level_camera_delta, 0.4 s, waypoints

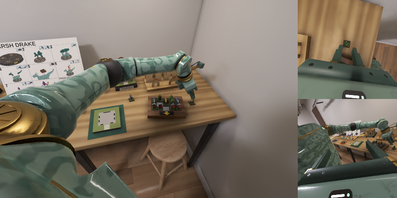R 291 185 47, -86 7 51, 51 12 85, 110. L 216 460 513, 42 90 9, 19 1 -98, 29. Base. Head 41 44. Camera 1382, 0 69 72, 100 0 0

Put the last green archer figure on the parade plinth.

R500500500500500500500 L515539502500495500500
